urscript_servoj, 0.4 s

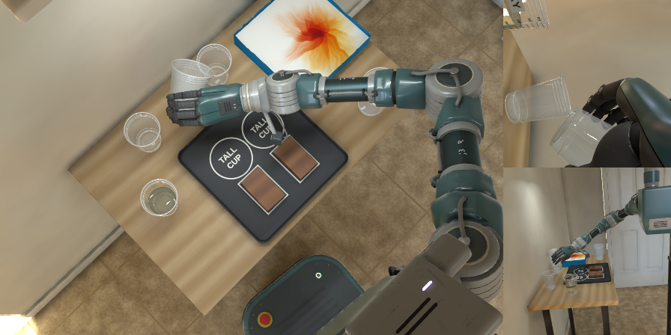R joints 58 47 -86 91 19 13 5, 613 -34 115, 72 37 -59, -5 87 48, 62, tips 15 6 124, 21 84 125, 4 83 126, -13 79 121, -27 88 109. Torso joints 737. Base. Camera 225 106 1224, 17 -15 -97, -62 -78 1
servoj([1.0037, 0.8283, -1.5053, 1.5803, 0.3258, 0.2303, 0.0835])
rq_move(89)
set_thumb([0.015, 0.006, 0.124])
set_index([0.021, 0.084, 0.125])
set_middle([0.004, 0.083, 0.126])
set_ring([-0.013, 0.079, 0.121])
set_little([-0.027, 0.088, 0.109])
set_torso([0.737])
set_base([0.000, 0.000, 0.0000])

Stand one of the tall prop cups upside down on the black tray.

servoj([0.7443, 0.8450, -1.2890, 1.6084, 0.5985, 0.3512, 0.2304])
rq_move(129)
set_thumb([0.015, 0.011, 0.124])
set_index([0.021, 0.081, 0.125])
set_middle([0.004, 0.082, 0.125])
set_ring([-0.013, 0.078, 0.121])
set_little([-0.027, 0.090, 0.109])
